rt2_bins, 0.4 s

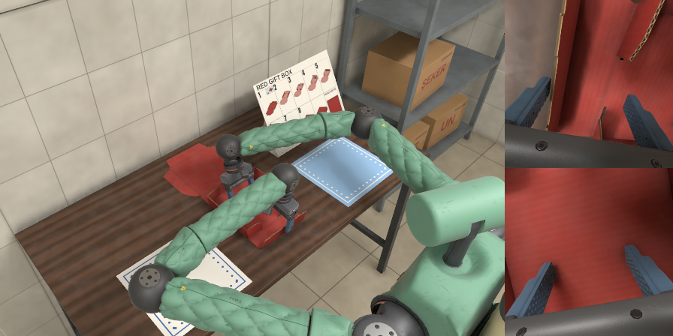R 763 6 17, -36 1 -93, 3 100 0, 81. L 591 13 50, 9 0 -100, 100 -3 9, 85. Base. Camera -81 777 1214, 53 -51 -68, -70 -72 0

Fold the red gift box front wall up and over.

0 128 128 128 128 128 128 68 131 128 108 128 120 128 58 128 128 128
